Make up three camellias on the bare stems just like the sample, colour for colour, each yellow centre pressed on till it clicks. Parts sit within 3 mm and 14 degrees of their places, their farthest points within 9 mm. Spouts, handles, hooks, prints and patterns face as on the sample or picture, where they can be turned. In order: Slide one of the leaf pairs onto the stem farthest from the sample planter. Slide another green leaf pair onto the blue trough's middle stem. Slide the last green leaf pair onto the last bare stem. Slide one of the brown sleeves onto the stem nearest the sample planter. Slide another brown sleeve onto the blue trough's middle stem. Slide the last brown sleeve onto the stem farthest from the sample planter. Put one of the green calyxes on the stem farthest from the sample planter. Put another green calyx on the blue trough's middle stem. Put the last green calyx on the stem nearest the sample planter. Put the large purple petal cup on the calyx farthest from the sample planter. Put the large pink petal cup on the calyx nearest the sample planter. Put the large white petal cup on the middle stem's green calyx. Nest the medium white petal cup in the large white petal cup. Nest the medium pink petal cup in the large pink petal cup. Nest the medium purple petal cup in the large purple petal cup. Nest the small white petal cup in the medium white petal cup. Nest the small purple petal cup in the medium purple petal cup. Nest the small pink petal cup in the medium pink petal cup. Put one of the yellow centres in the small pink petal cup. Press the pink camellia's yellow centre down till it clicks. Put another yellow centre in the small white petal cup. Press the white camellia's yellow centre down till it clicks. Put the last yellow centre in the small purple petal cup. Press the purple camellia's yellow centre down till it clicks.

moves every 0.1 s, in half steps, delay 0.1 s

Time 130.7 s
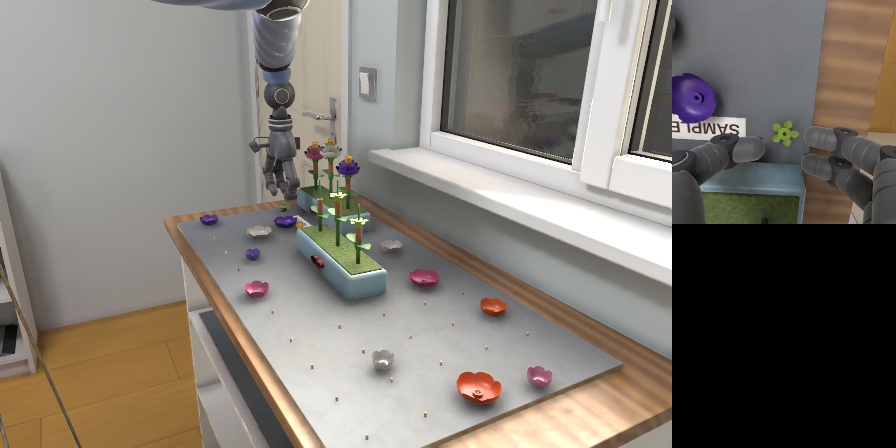C521 R467606583500600500454500589037t500469658i515529660m485529660e478482481

hold
hold
hold
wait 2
R500522496500498502500
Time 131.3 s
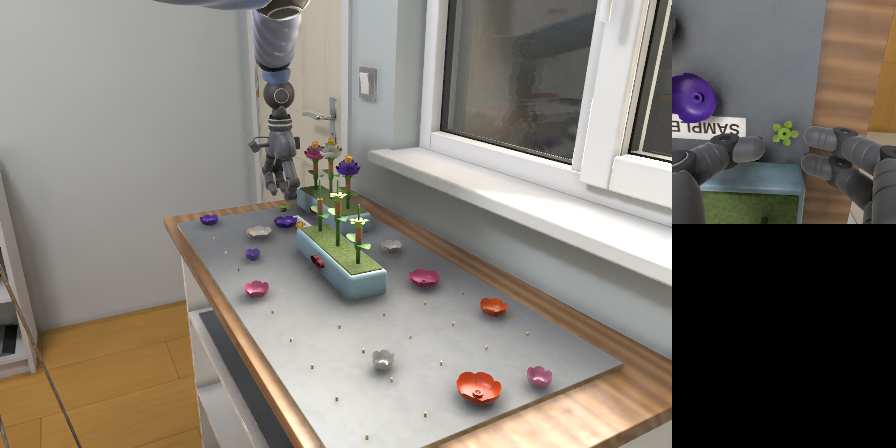C521 R467606583500600500454500589037t500469658i515529660m485529660e478482481

R500544496
R500552498
R498542500
R496524500
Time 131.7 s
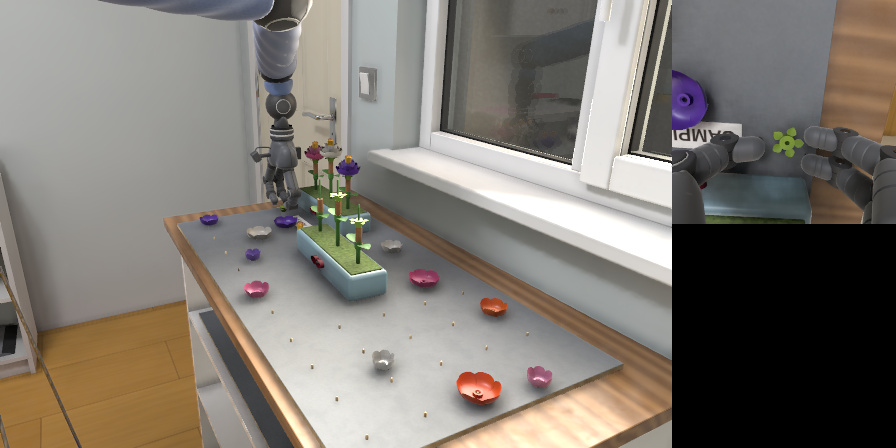C521 R468613582499600500453500588037t500469658i515529660m485529660e477487482

R496506498
hold
Rt500500501
hold
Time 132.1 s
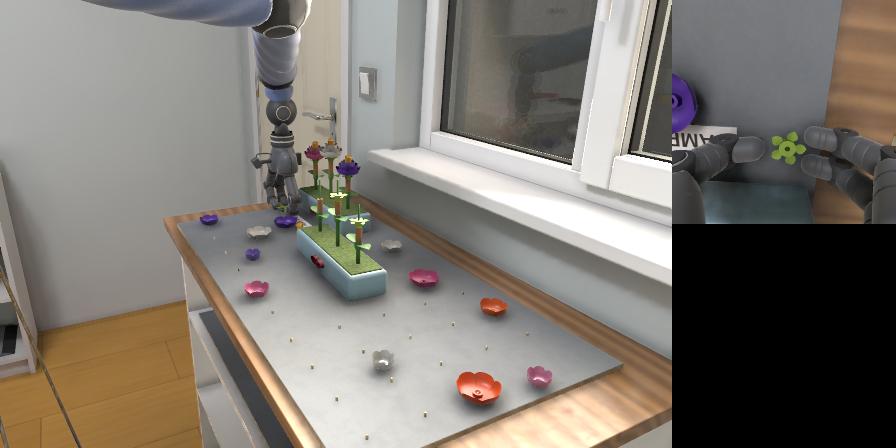C521 R468616582500600500453500588037t500470658i515529660m485529660e477489482

R496500498i500501501
R496498498m500501501
Rt500500501
hold
hold
Rt500505500i500495500m500495500
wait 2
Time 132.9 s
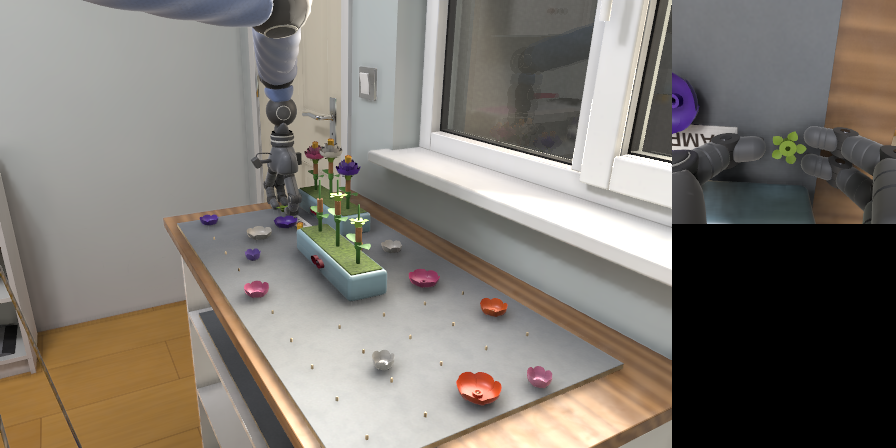C521 R468616582500600500453500588034t500471659i515528660m485528660e477489482

Rt500503500i500495500m500495500
Ri500495500m500495500
Rt500502500i500495500m500495500
Rt500503500i500495500m500495500
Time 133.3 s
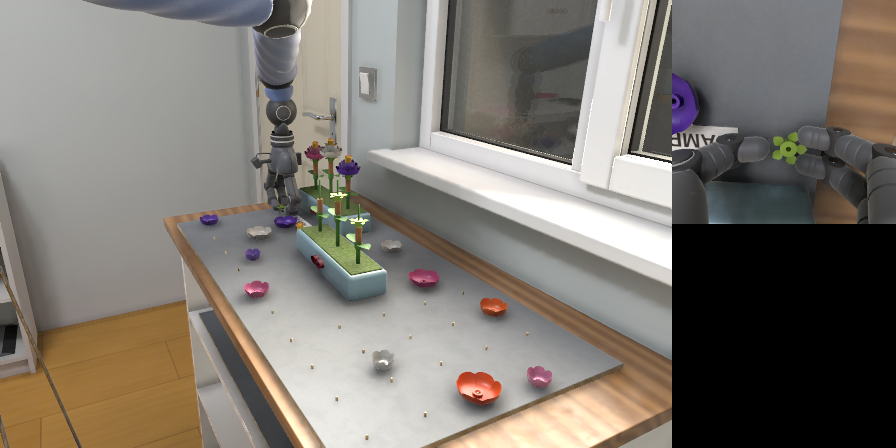C521 R468616582500600500453500588024t500474659i515521660m485521660e477489482

Rt500504500i500495500m500495500
Rt500504500i500495500m500495500
Rt500504500i500495500m500495500
Rt500500499i500499500m500499500
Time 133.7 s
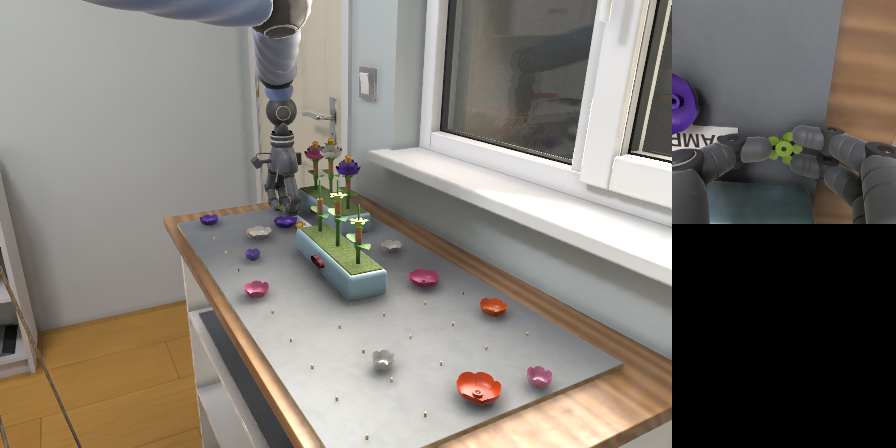C521 R468616582500600500453500588017t500477659i515517660m485517660e477489482

Rt500502499i500499499m500499499
Rt500503498
hold
R496490500t500504499i500498499m500498499
R496474500i500497499
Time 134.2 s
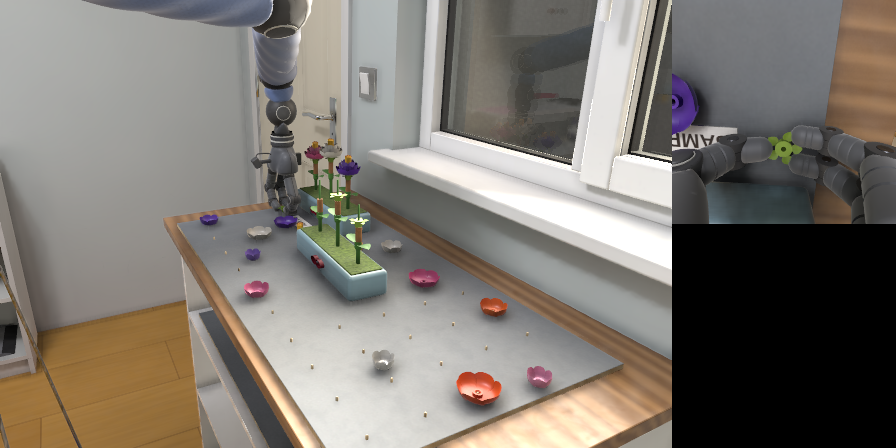C521 R468616582499600500453500588016t500477658i515516660m485516660e477489482

R498452498500492500500e504466502
R500432496500478500500
R502418494500468500500
R502418490498464500500
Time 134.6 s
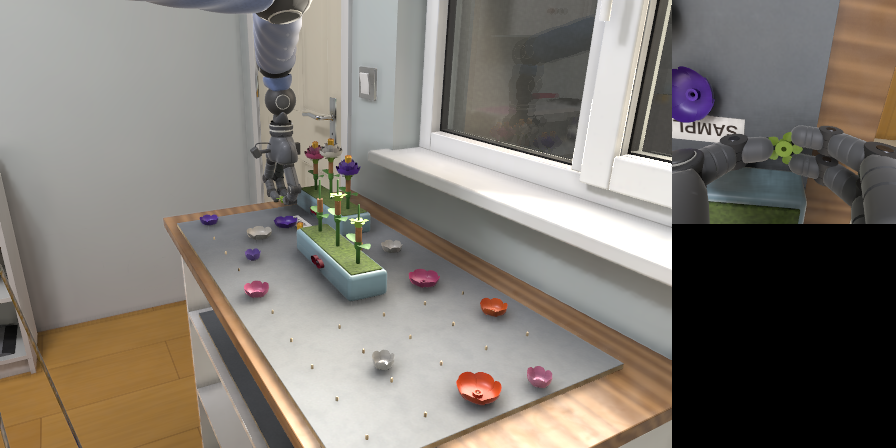C521 R468605582500600500444500583016t500478658i515516660m485516660e480478480

R502418488498464500500
R504416484500464500500
R506420478500464500500e516434478
R510420472500464500500e514432478
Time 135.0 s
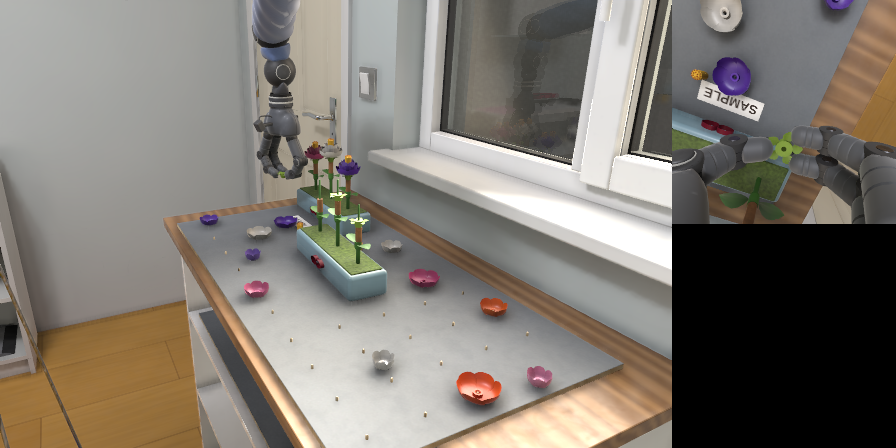C521 R469587579500600500424500565016t500478658i515516660m485516660e483464476

R510424468498466500500
R512426464498466500500
R514432456498464502500
R518436450498464502500
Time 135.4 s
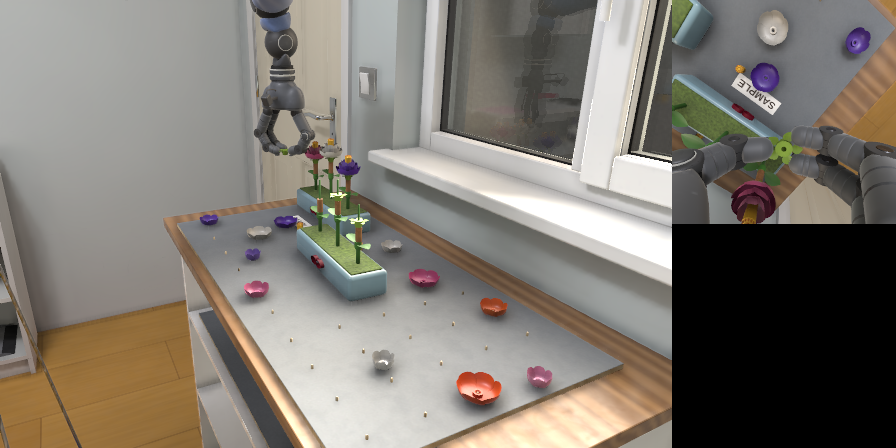C521 R471573573500600500411500545016t500478658i515516660m485516660e486453471

R520442446500464500500
R522446442500464500500e522446448
R522454436498464500500
R524462434498466500500
